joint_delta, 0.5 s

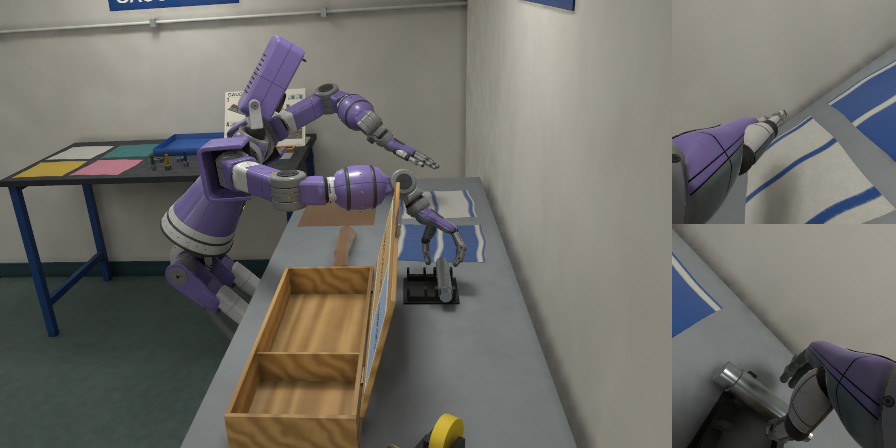R joints 124 54 -94 66 -117 60 -159, 672 -454 941, -3 -31 -95, 99 -11 0, 53, tips 15 13 124, 21 81 125, 4 81 126, -13 81 122. L joints 146 45 -114 110 64 -62 75, 587 145 983, 9 0 -100, -100 0 -9, 30, tips 56 -104 74, 27 -144 97, 5 -154 102, -18 -145 98. Torso joints 362. Base. Camera 588 -1914 1628, -12 92 -37, 99 10 -6

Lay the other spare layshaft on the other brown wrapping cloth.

R463500498466502451486501t500500500i500500500m500499500r500500500 L500500500500500500500499t500500500i500500500m500500500r500500500
